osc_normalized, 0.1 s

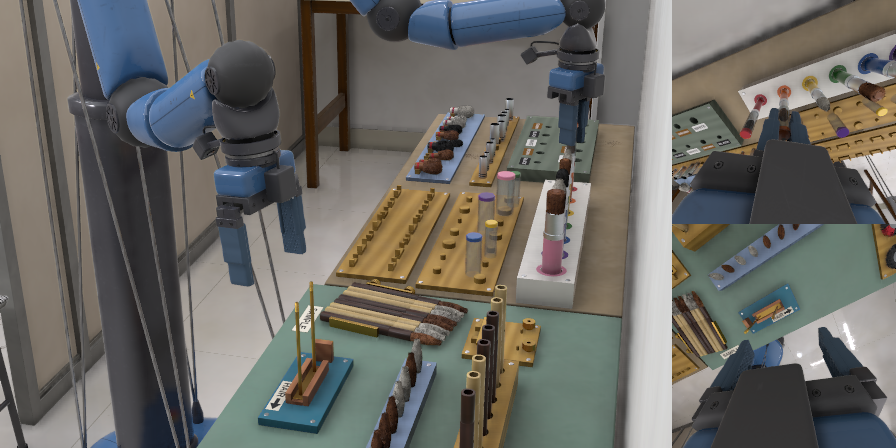R 520 -390 199, 12 0 -99, 0 -100 0, 94. L 607 359 154, 0 0 -100, -22 -98 0, 17. Base. Camera 1201 -1242 704, -52 76 -39, 83 56 -2

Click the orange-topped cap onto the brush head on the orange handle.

[0.000, 0.000, 0.000, 0.000, 0.000, 0.000, -1.00, -0.002, -0.002, -0.051, 0.000, 0.000, 0.000, 0.99, 0.000, 0.000, 0.000]
